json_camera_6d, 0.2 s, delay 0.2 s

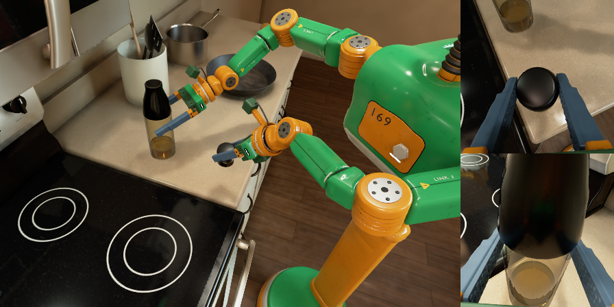R -200 -81 817, -83 55 -9, -48 -63 61, 71. L -14 -3 768, -59 16 79, 64 -50 58, 44. Camera 680, 8 -70 -71
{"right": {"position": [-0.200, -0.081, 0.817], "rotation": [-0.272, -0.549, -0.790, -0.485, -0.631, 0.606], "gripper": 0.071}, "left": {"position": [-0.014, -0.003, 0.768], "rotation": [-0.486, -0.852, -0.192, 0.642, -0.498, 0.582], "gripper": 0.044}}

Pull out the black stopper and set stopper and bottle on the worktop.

{"right": {"position": [-0.247, -0.094, 0.856], "rotation": [-0.286, -0.578, -0.764, -0.388, -0.660, 0.644], "gripper": 0.061}, "left": {"position": [-0.020, 0.056, 0.829], "rotation": [-0.469, -0.867, -0.168, 0.670, -0.473, 0.572], "gripper": 0.035}}
